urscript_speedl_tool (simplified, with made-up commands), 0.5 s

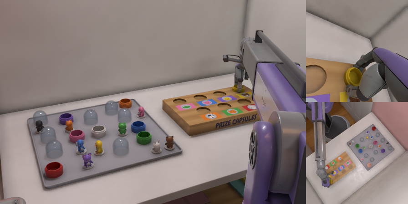R 352 548 1282, 0 100 0, 15 0 99, 43, tips 16 17 122, 23 75 123, 7 75 123, -8 28 65, -17 30 57. Base. Camera 605, 0 43 90, 100 0 0

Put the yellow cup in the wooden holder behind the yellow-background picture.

speedl(in_tool([0.000, 0.000, 0.000, -0.01, 0.00, -0.08]), a=5)
rq_move(133)
set_thumb([-0.003, -0.039, 0.007])
set_index([0.002, 0.020, 0.002])
set_middle([0.001, 0.022, 0.004])
set_ring([0.000, 0.000, 0.003])
set_little([0.000, 0.000, 0.000])
set_base([0.000, 0.000, 0.000])
